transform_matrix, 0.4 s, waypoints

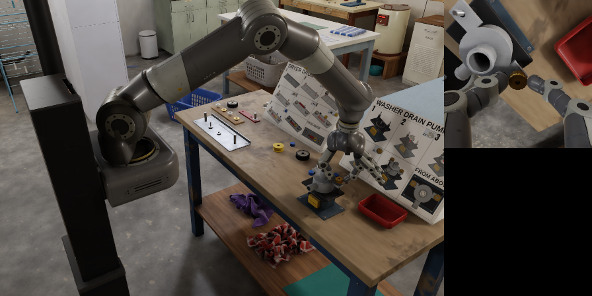R 672 -176 147, 0 0 -100, 76 -65 0, 24, tips 0 -25 176, 30 125 157, 0 22 178, -30 124 157. Base. Camera -154 -856 866, 43 74 -51, 86 -51 -2
matrix: 0.654 0.757 -0.004 0.672 0.757 -0.654 0.002 -0.176 -0.001 -0.004 -1.000 0.147; gripper: 0.024; thumb: 0.000 -0.025 0.176; index: 0.030 0.125 0.157; middle: 0.000 0.022 0.178; ring: -0.030 0.124 0.157
base: 0.000 0.000 0.000

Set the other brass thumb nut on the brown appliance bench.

matrix: 0.009 1.000 0.000 0.672 1.000 -0.009 0.000 -0.177 0.000 0.000 -1.000 0.147; gripper: 0.004; thumb: 0.000 -0.007 0.169; index: 0.030 0.117 0.163; middle: 0.000 -0.004 0.167; ring: -0.030 0.117 0.163
